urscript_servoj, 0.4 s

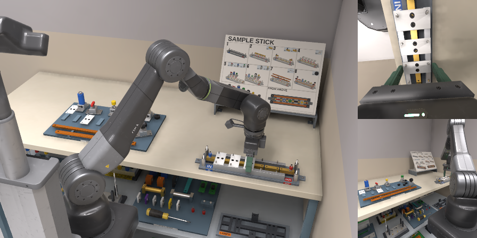R joints 46 50 68 0 62 -135, 428 -470 41, 0 0 -100, 100 -1 0, 77. Torso joints 466. Base. Camera -699 -518 933, 81 23 -54, 26 -96 -1
servoj([0.7973, 0.8753, 1.1885, -0.0004, 1.0775, -2.3618])
rq_move(76)
set_torso([0.466])
set_base([0.000, 0.000, 0.0000])

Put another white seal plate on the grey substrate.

servoj([0.7636, 0.8068, 1.2228, -0.0004, 1.1129, -2.2841])
set_base([0.000, 0.000, 0.0001])
